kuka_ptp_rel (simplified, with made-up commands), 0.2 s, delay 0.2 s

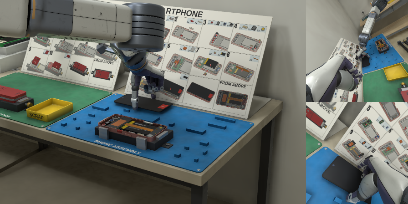R joints 72 44 -95 74 48 -48 64, 686 -315 19, -1 0 -100, 97 -23 -1, 59, tips 15 -3 124, 15 97 125, 6 44 74, -10 40 66, -22 39 60. L joints 79 8 -47 41 -85 86 120, 676 9 265, -5 -20 -98, -3 98 -20, 0, tips 14 -39 123, 21 -48 125, 4 -49 124, -12 -51 122, -28 -53 110. Torso joints 729. Base. Camera -652 -806 561, 88 31 -36, 32 -95 -1

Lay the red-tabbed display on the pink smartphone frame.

R: GRIP(53.8)
R: SET_thumb({thumb_x -0.2, thumb_y 4.5, thumb_z 0.2})
R: SET_index({index_x 0.0, index_y -5.0, index_z 0.0})
